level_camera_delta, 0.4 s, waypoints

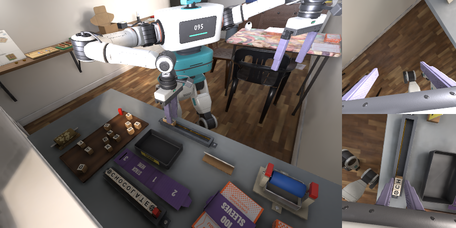R -31 469 512, 0 100 0, -56 0 -83, 32. L 460 298 619, 0 100 0, -92 0 -39, 128. Camera 526, -5 66 75, 100 8 0

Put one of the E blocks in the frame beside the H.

R422462525500439501504 L500500500
